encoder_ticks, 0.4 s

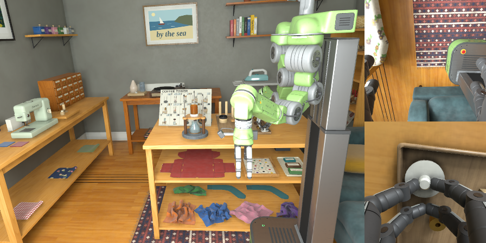R joints 82 -45 66 72 143 113 48, 110 -480 30, 0 0 -100, 98 21 0, 10, tips 18 -13 145, 18 13 145, -18 5 142, -18 -5 142. L joints 48 -24 83 59 72 -162 114, 325 475 218, 1 0 -100, 0 -100 0, 126, tips 18 74 147, 18 -74 147, -18 -74 147, -18 74 147. Torso joints 757. Base. Camera 394 1386 685, 15 -94 -31, -99 -14 -5
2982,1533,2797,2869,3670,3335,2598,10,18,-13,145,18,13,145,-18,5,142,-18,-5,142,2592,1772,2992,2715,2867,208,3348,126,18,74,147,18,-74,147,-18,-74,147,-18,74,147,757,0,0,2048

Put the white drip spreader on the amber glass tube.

2936,1539,2844,2870,3627,3413,2602,0,18,-6,143,18,2,142,-18,1,141,-18,-1,141,2592,1772,2992,2715,2867,208,3349,126,18,74,147,18,-74,147,-18,-74,147,-18,74,147,758,0,0,2048
